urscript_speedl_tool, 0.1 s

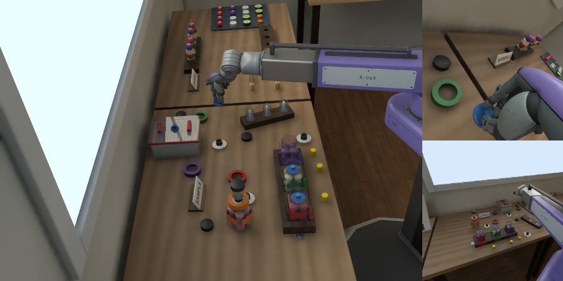R -58 985 1428, 0 100 0, -40 0 91, 5, tips 15 37 121, 24 58 122, 6 56 122, -8 28 66, -17 31 57. Base. Camera 1071, -5 64 77, 100 9 0

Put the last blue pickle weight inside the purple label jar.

speedl(in_tool([-0.004, -0.004, -0.052, 0.00, 0.00, 0.00]), a=5)
rq_move(255)
set_thumb([0.000, 0.020, -0.009])
set_index([0.000, 0.000, 0.000])
set_middle([0.000, 0.000, 0.000])
set_ring([0.000, 0.010, -0.011])
set_little([0.000, 0.000, 0.000])
set_base([0.000, 0.000, 0.00])
